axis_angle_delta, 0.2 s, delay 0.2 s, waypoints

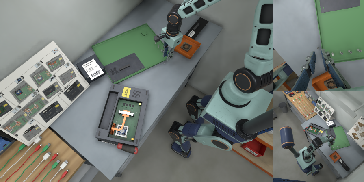R 424 -36 71, -1 -1 -100, 96 -28 -1, 20. Base. Camera 177 574 884, 27 -36 -89, -79 -61 0

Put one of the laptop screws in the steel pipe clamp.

position: 3.9 6.5 -1.6; rotation: -0.01 -0.05 -1.00 6.3
base: 0.0 0.0 0.1
